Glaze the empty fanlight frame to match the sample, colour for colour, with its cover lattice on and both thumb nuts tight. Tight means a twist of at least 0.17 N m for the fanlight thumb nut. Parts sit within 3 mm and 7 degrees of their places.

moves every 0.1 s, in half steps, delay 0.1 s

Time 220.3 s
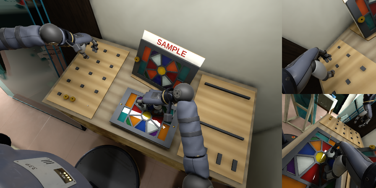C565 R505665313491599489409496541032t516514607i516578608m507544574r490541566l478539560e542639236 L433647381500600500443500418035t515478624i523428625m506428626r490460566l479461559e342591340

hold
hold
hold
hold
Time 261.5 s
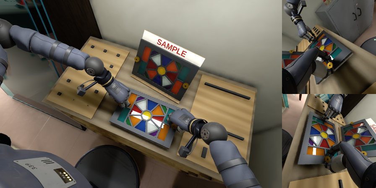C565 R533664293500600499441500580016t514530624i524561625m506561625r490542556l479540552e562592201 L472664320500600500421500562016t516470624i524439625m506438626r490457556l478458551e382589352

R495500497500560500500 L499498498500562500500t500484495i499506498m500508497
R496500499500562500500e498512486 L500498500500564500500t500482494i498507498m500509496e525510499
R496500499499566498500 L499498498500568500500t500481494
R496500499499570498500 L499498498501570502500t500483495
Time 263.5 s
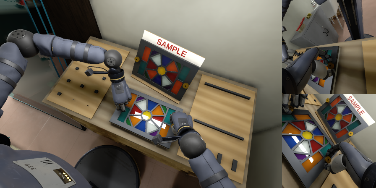C565 R532664292500600499497501600029t514524624i524568625m506568625r490542557l478541551e561598195 L472664320499600500471500596029t516476625i524432625m506432625r490458557l478459552e393598351

R502500499502430501500r500500504l501498506 L500500500499432498500m501499500r500501504l501500503
R500500500500432500500r500500503l501500503 L500498500500432500500r500500504l500500503e463458502
R500500500500436500500r500500502l500501503 L500500500500436500500r500500502l500500502
R498500501501442502500r500500502l500500502e502524527 L500500500500444500500r500500502e485452498
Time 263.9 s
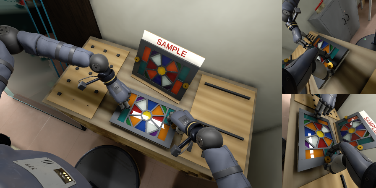C565 R532664292500600500448500586030t514524624i524569625m506569625r490541563l479539557e561597197 L472664320500600500428500569030t515476625i524431625m506431625r490459563l478460557e382592352

R500500500501446502500r500500502 L500500500500448500500r500500502l501500501
R499500498500448500500r500500502 L500498500500450500500r500500502l501500501e503448495
R500498500500448500500 L499500498500450500500
R500500500500448500500r500499501 L498500499500446500500
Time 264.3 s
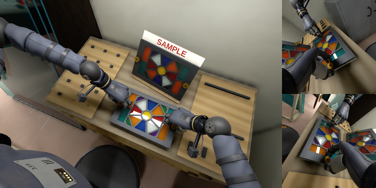C565 R532663293499600500418499558030t515524624i524569625m506569625r490541565l478539559e562601204 L472664320500600500406500535030t515476625i524431625m507430625r490459565l478460559e381582351

R500500500500446500500 L500500500500444500500l500501501
R498500501499444498500 L501500502500444500500
R500500500499436498500 L501500502500434500500
R502500499500418500500e491500576 L502500501500414500500
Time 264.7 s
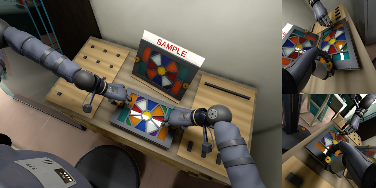C565 R532664292500600500402500521030t515524624i524569625m506569625r490540566l478539559e561604214 L472664320499600500400499496030t515476625i524431625m507430625r490459566l478461560e380587352

R500500500500402500500 L502498501502400499500
R501500502499394498500e481486593 L502500501502394499500e590540493
R501502502499392498500 L502502499500392500500
R502498501499390498500e476482576 L502500499501390502500e610538478
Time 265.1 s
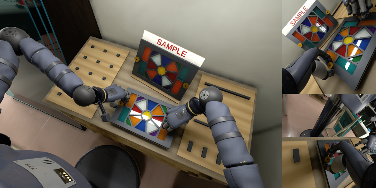C565 R532664292499600501411500454030t515524624i524569625m506569625r490540566l478539559e558603231 L472664320500600499426500433030t515476625i524431625m507430625r490459566l478461560e390597352

R500500500499390498500e478462567 L499500498501390504500e611512474
R500500500499392498500e479444558 L499500498501390504500e608472471
R502500499499408498500e483450542 L498500499501408504500e587464470
R502498499499450498500 L499498498502450501500
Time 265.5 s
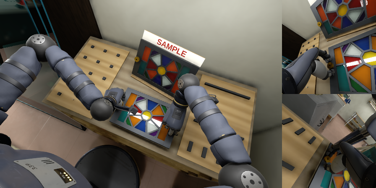C565 R532664293499600501473500404030t515524624i524569625m506569625r490540566l478539559e553596245 L472664320501600499499499400030t515476625i524431625m507430625r490459566l478461560e413599347

L499500498501484502500
R498500501500498500500
L498500501
hold
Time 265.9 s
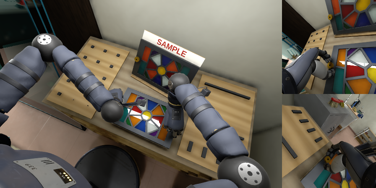C565 R532663293500600500495500400030t515524624i524569625m506569625r490540566l478539559e552593247 L472664320500600500521500402030t515476625i524431625m507430625r490459566l478461560e418597345

hold
Le496524499
Le490538501
R500500500500502500500t500505500i500496500m500495500 Lt500494500i500505500m500505500e491540498
